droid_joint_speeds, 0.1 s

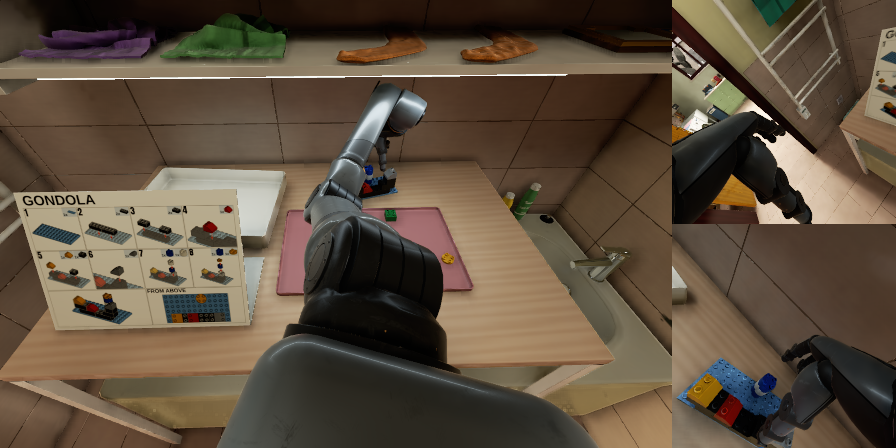R joints 28 51 98 65 -9 -82 -40, 157 -863 124, 3 -1 -100, 54 -84 3, 66, tips 17 -10 123, 29 102 125, 6 44 75, -13 40 67. L joints 73 58 -46 123 64 -98 72, 552 86 348, 0 0 -100, -100 0 0, 96, tips 17 13 122, 29 -106 123, 6 -107 125, -18 -107 121. Torso joints 676. Base. Head -75 45. Camera 72 -79 594, 19 -69 -70, -96 -27 0

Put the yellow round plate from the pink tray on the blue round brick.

[0.12, -0.21, 0.17, 0.49, -0.19, -0.17, -0.13, 0.46, 0.001, 0.031, -0.009, -0.003, -0.036, -0.018, 0.000, 0.000, 0.000, 0.000, 0.000, 0.000, -0.01, 0.01, 0.00, 0.00, 0.00, 0.01, 0.00, 0.00, 0.000, 0.000, 0.000, 0.000, 0.000, 0.000, 0.000, 0.000, 0.000, 0.000, 0.000, 0.000, 0.001, 0.000, 0.000, 0.00, 0.00, 0.00]
